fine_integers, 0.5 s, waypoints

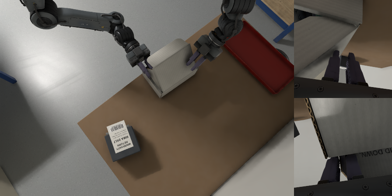R 497 -104 105, 99 -11 0, 11 99 2, 18. L 589 39 134, 0 -67 -74, 100 -1 0, 18. Base. Camera 720 -323 939, -18 16 -97, 65 76 0
49736,-10436,10547,1057,15709,-750,1804,58949,3895,13352,17969,17887,-6956,1805,0,0,0

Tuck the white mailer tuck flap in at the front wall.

42433,-6693,12698,917,16309,-751,1804,58493,3949,12867,17991,17907,-6961,1834,-21,4,0
